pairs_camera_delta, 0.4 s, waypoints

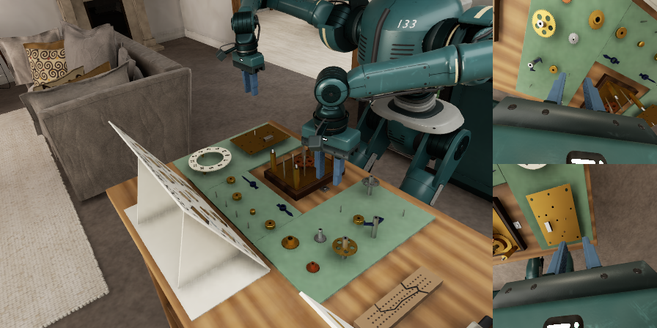R 16 -240 1155, 11 82 56, -56 -42 72, 28. L 181 26 784, 10 82 57, -73 -32 60, 32. Base. Camera 621, -10 -82 -56

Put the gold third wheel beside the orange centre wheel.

R: position x=+0 y=+0 z=+0 | L: position x=+21 y=+104 z=-60 rotation rx=-1.2 ry=-5.9 rz=-3.7 | base forward=+0 left=+0 turn_left=+0.0
